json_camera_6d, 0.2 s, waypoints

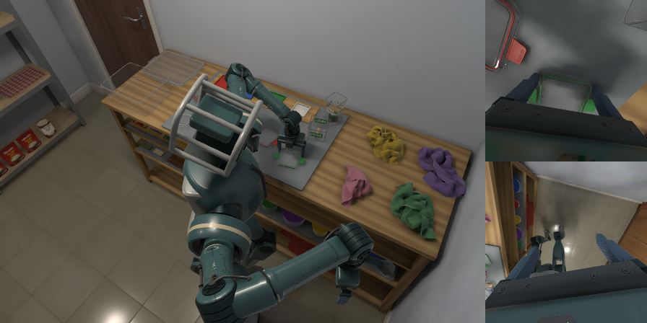R 251 296 874, 9 62 78, -14 78 -61, 110. L 226 -46 1589, 9 62 78, 93 23 -28, 98. Base. Camera 1254, -9 -62 -78
{"right": {"position": [0.251, 0.296, 0.874], "rotation": [0.987, 0.055, -0.152, -0.137, 0.782, -0.608], "gripper": 0.110}, "left": {"position": [0.226, -0.046, 1.589], "rotation": [0.349, -0.754, 0.557, 0.933, 0.226, -0.280], "gripper": 0.098}, "base": [0.000, 0.000, 0.000]}

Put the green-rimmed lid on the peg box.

{"right": {"position": [0.251, 0.296, 0.874], "rotation": [0.987, 0.055, -0.152, -0.137, 0.782, -0.608], "gripper": 0.110}, "left": {"position": [0.228, -0.069, 1.565], "rotation": [0.350, -0.754, 0.556, 0.933, 0.225, -0.281], "gripper": 0.089}, "base": [0.000, 0.000, 0.000]}
